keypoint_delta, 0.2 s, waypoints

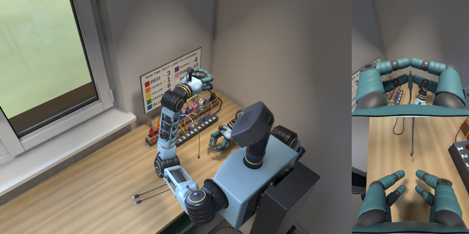R 191 1221 1007, -61 71 -35, -50 0 87, 21, tips 19 -19 131, 19 19 132, -19 19 131, -19 -18 131. L 112 720 984, 62 1 79, 79 1 -62, 0, tips 19 6 108, 19 -7 108, -19 -10 110, -19 11 109. Base. Camera 1294, -1 70 71, 100 2 0

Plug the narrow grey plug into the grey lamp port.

R500500500498500504503500496t500500500i500500500m500500500r500500500 L472510511539497453540497466t500499500i500502499m500504497r500497498 B500500500
